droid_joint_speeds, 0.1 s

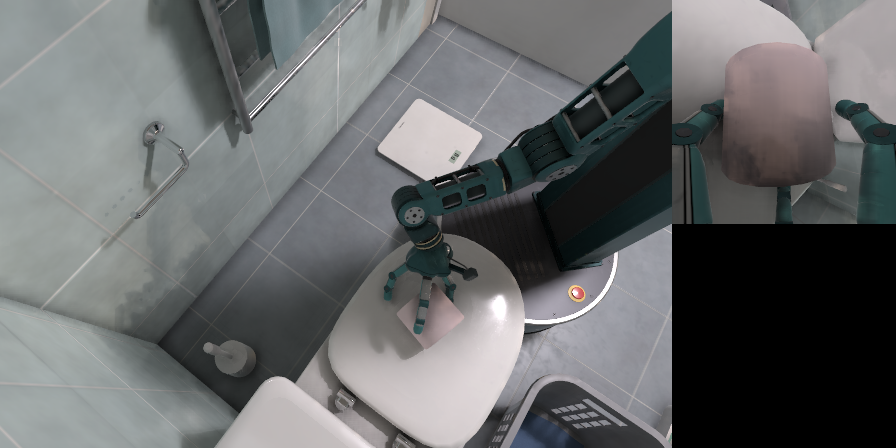R joints -6 12 65 37 -100 -19, 424 205 46, 25 72 -65, 94 -1 35, 132, tips 0 -75 153, 64 37 153, -64 37 153. Torso joints 465. Camera 632 354 988, -6 -37 -93, -99 16 1

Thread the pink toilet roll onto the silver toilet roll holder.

[0.00, -0.03, 0.06, 0.02, 0.00, 0.05, 0.11, 0.000, 0.000, 0.000, 0.000, 0.000, 0.000, 0.000, 0.000, 0.000, 0.000]
